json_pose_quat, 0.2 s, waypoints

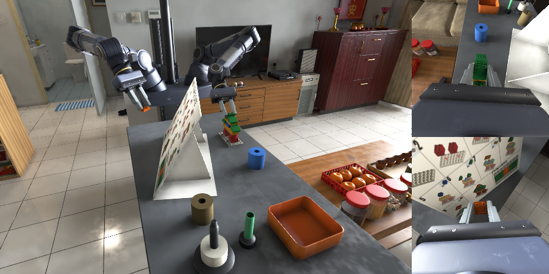R 622 -287 202, 45 32 -83, 59 -81 1, 31. L 650 61 117, 80 -8 -59, -10 -100 0, 31. Base. Camera 1443 -394 483, -81 35 -47, 40 91 -2
{"right": {"position": [0.622, -0.287, 0.202], "rotation": [0.086, -0.910, -0.298, -0.274], "gripper": 0.031}, "left": {"position": [0.650, 0.061, 0.117], "rotation": [0.021, 0.891, -0.043, 0.452], "gripper": 0.031}, "base": [0.000, 0.000, 0.000]}

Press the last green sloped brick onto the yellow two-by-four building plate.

{"right": {"gripper": 0.000}, "left": {"position": [0.651, 0.060, 0.114], "gripper": 0.000}}
